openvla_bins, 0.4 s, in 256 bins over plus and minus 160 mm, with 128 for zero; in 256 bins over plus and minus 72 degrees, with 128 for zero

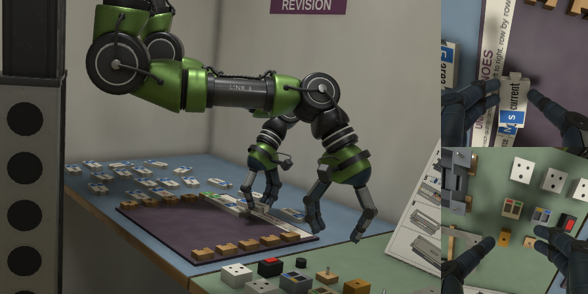R 207 145 954, -8 98 20, -82 -18 54, 52, tips 0 -35 146, 12 34 147, -12 34 147. L 97 139 1356, -8 97 21, -74 8 -67, 35, tips 0 26 145, 12 -27 147, -12 -26 146. Base. Camera 449, 7 -98 -20

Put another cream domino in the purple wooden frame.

128 128 128 128 128 128 105 128 128 128 128 128 128 128 128 128 129 135 124 128 132 129 40 128 128 128 128 128 128 128 128 128 128 128 128
